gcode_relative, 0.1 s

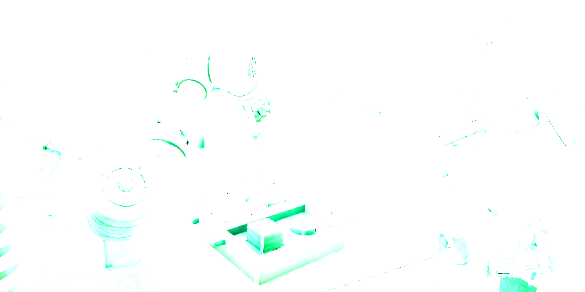R 543 -419 247, 38 -19 -91, 81 54 22, 40, tips 15 9 124, 15 84 125, 7 43 74, -10 40 66, -21 40 59. Base. Camera -217 -854 495, 77 55 -31, 58 -81 2

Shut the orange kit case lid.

G91 G1 X9.3 Y-3.7 Z14.1 A1.9 B-0.6 C-3.5 S39.5
